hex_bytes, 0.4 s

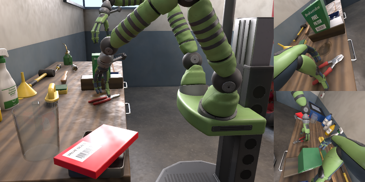R -197 100 1345, 0 100 0, -40 0 -91, 118, tips 15 -27 141, 23 109 144, 6 110 144. L -160 326 1049, 3 100 -5, 60 -6 -80, 80, tips 15 6 144, 23 -88 144, 6 -88 143. Camera 374, 0 29 96, 100 0 0

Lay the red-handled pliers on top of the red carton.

8008018008008008000008008008008008008008008008008147D790D7FC80782152D800800800800800800800800800
